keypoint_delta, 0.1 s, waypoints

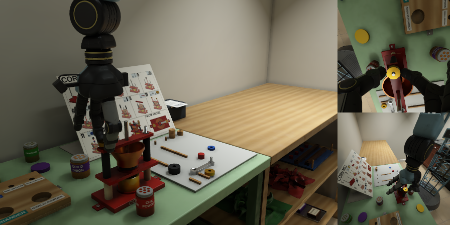R -154 260 675, 0 100 0, -53 0 85, 30, tips 0 -28 175, 30 115 165, 0 25 178, -30 115 165. Camera 431, 0 28 96, 100 1 0

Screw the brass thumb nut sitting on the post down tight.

R500500500490500517510500484t500513496i500504496m500479492r500504496
